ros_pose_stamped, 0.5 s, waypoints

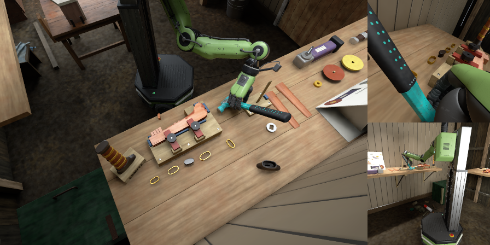R 445 -658 896, 18 -18 -97, -69 -72 1, 20, tips 15 31 123, 20 65 125, 4 67 125, -12 65 121. Base. Camera 224 -1097 1623, -3 43 -90, 100 4 -1
pose: {position: {x: 0.4449, y: -0.6584, z: 0.8964}, orientation: {x: 0.920, y: -0.371, z: 0.118, w: 0.052}}
gripper: {position: 0.0202}
thumb: {thumb_x: 0.0148, thumb_y: 0.0307, thumb_z: 0.1233}
index: {index_x: 0.0199, index_y: 0.0647, index_z: 0.1246}
middle: {middle_x: 0.0042, middle_y: 0.0671, middle_z: 0.1250}
ring: {ring_x: -0.0119, ring_y: 0.0651, ring_z: 0.1211}
base: {forward: 0.0000, left: 0.0000, turn_left: 0.000}

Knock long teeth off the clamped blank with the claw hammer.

pose: {position: {x: 0.4716, y: -0.6186, z: 0.9642}, orientation: {x: 0.895, y: -0.278, z: 0.325, w: 0.130}}
gripper: {position: 0.0000}
thumb: {thumb_x: 0.0177, thumb_y: 0.0587, thumb_z: 0.1129}
index: {index_x: 0.0200, index_y: 0.0475, index_z: 0.1193}
middle: {middle_x: 0.0044, middle_y: 0.0544, middle_z: 0.1202}
ring: {ring_x: -0.0118, ring_y: 0.0610, ring_z: 0.1200}
